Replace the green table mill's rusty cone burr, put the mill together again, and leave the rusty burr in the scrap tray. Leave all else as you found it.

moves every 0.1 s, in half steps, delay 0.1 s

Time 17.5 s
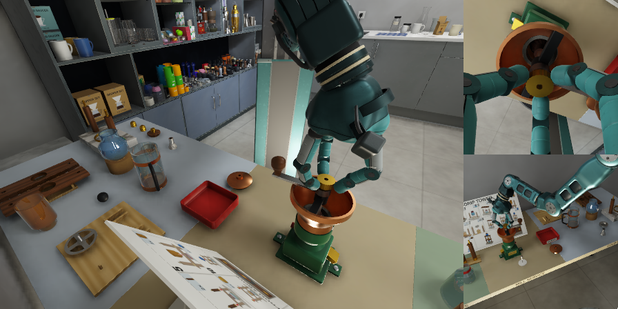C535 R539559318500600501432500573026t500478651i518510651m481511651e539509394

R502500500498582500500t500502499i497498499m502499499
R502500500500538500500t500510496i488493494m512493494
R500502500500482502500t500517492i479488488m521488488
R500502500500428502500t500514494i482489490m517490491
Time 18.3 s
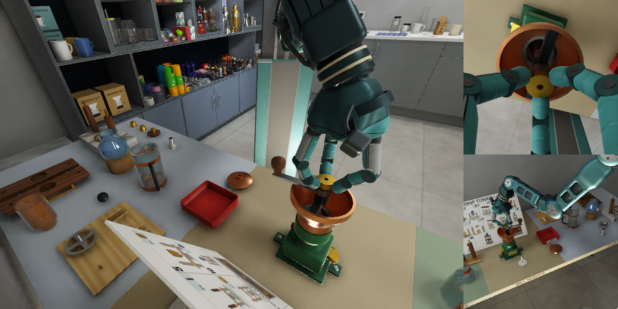C535 R539559318499600501427499568022t500480651i516509651m483510650e539508394

R500500500500388500500
R500500500500390500500
R500500500500416500500t500508496i489494494m510494495
R500500502500460500500t500500499i501500500m501500500
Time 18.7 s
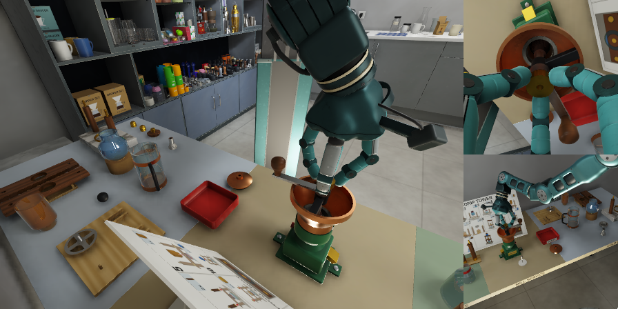C535 R539559317500600500400500492022t500480651i516509651m483510651e535495380

R500500502500516500500t500499500m499500500
R498502500500570500500t500499500i501500500
R498502500500602500500
R500500502500612500500
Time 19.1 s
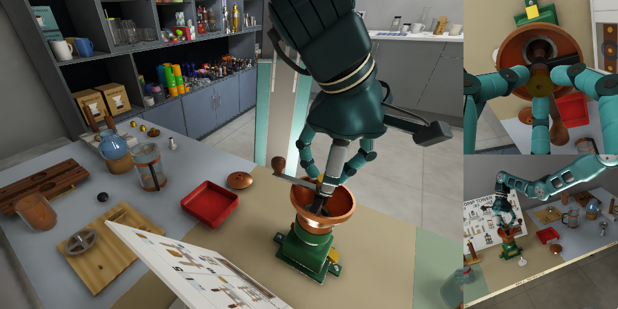C535 R539559317500600500400500497026t500478651i517510651m481511651e535496381

R502498500500612500500
R502500500500612500500
R500500500498610500500t500502499
R502500502498612500500i499499499
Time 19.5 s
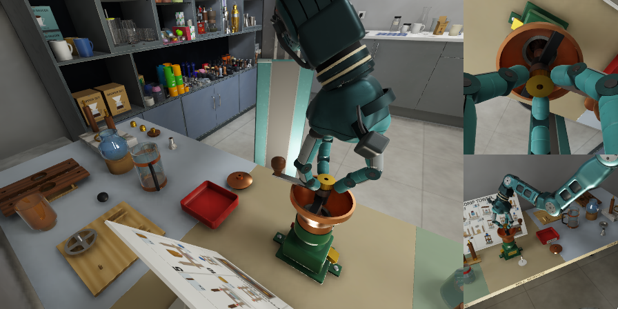C535 R538559318500600501430499572026t500478651i518510652m481511651e539508394

R502500500498588500500t500500501i498499499
R502500500498544500500t500507498i489494495m510494496
R500500500500486500500t500514494i481489490m518490491
R500500500502432500500t500511495i485491492m514492493
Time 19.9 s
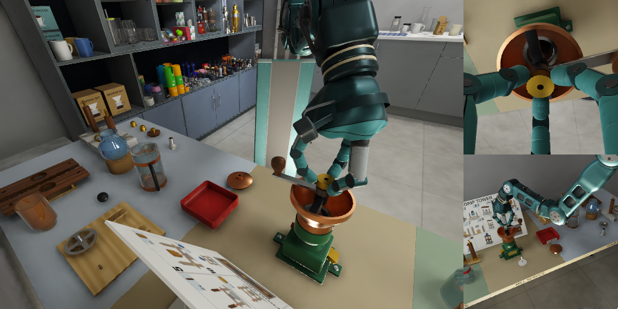C535 R539559318500600500484500599025t500479651i517510651m482511651e544513400

R500500500502398500500i486492493
R500500500500388500500i485491492m514492493
R500500500500388498500t500512494i483490490m516490491
R500500500500388498500t500514493i481489488m519489489
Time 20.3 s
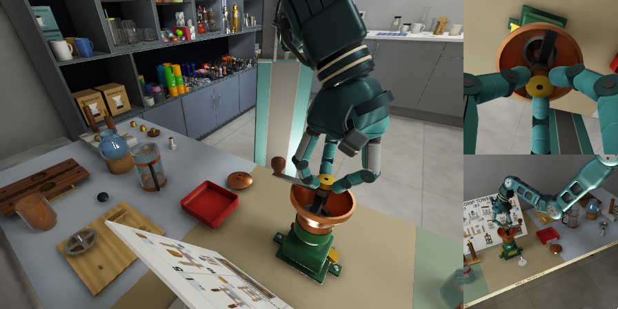C535 R539559318499600500428499569022t500480651i516509651m483510651e539508394

R500500500500388500500t500515493i480488488m520489489
R500500500500390500500
R500500500500412500500
R500500502500454500500
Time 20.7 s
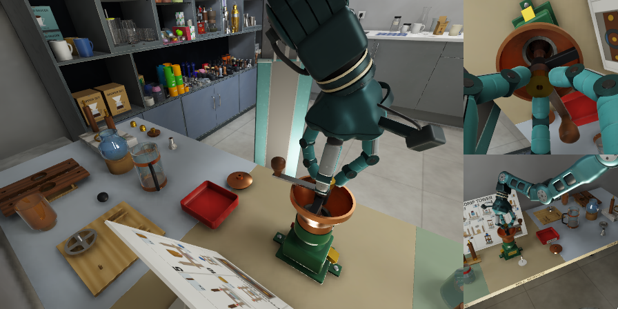C535 R539559317500600500400500494022t500480651i515509650m483510650e535495381

Rt500510495i486492492m514492492
Rt500509496i487492493m513492494
Rt500510495i486491492m514492493
Rt500506497i492495496m508495496
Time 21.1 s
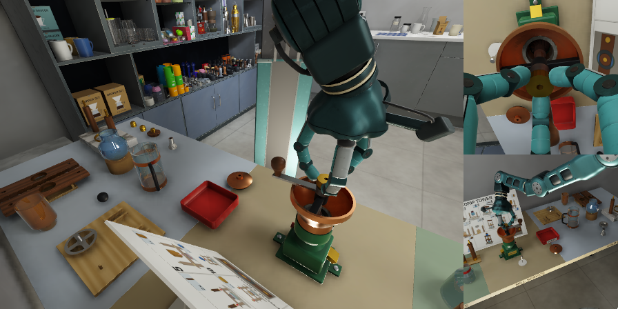C535 R539559317500600500404500474022t500480651i516509651m483510651e535490377

Rt500501500i499499500m501499500
R500500502502522500500t500499500i501500500m499500500
R500500500500566500500
R498502500500600500500
R500500502500610500500
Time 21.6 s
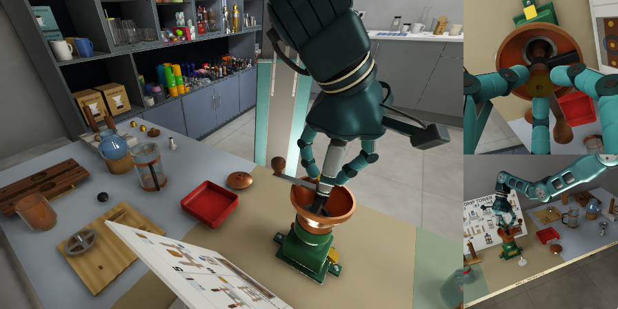C535 R539559317499600500400499505026t500478651i517510651m481511651e535495381

R500498502498612500500
R502500502498612500500
R502500500500612500500
R502500500500612500500t500502499i499499499
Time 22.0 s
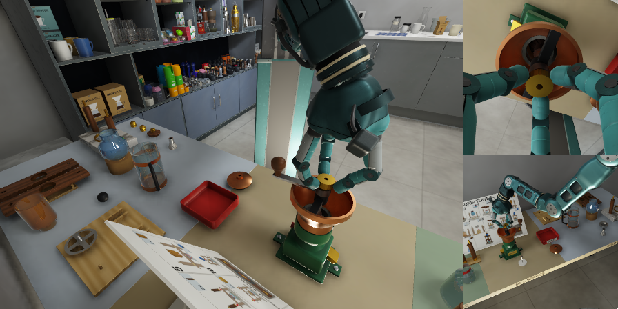C535 R538559318500600501437499577026t500478651i518510651m481511651e539509394

R502500500498590500500i496498499m504498499
R502500500498548500500t500509496i488493494m513493494
R502500500500494500500t500514494i481489490m519489490
R500500500500438500500t500512495i484491491m517490491
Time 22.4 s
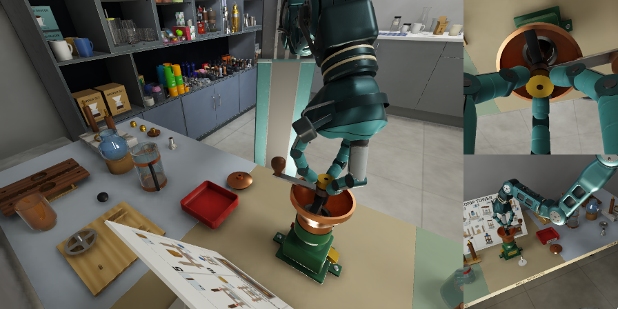C535 R539559318500600500482500598023t500480650i516509651m483510651e544513400

R500500500500400500500t500509497i486492493m513492493
R500500500500388500500t500510496i486492492m515492492
R500500500502388500500t500512495i483490491m517490491
R500500500502388500500t500514493i481489489m519489489
